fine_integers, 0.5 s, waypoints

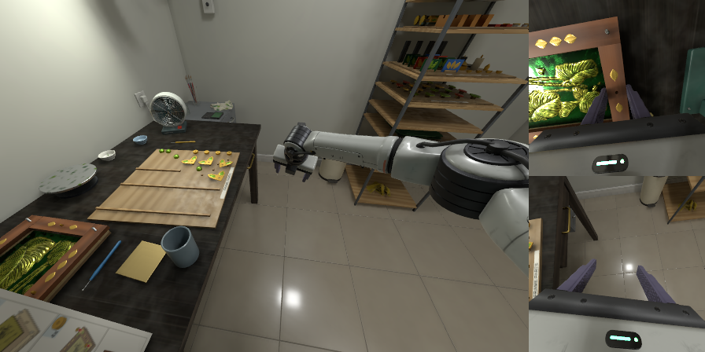R 688 -21 86, 52 0 -85, -22 -97 -14, 96. L 45 698 57, 0 3 -100, -100 1 0, 44. Base. Camera 154 12 528, 75 10 -65, 14 -99 0
68846,-2086,8628,-29303,3805,-8287,9606,4524,69757,5716,-21933,22135,367,4357,0,0,0

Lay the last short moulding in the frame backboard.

68838,-2088,8694,-29202,3820,-8259,9606,4530,69719,5110,-22076,22273,-38,3358,62,1,-1
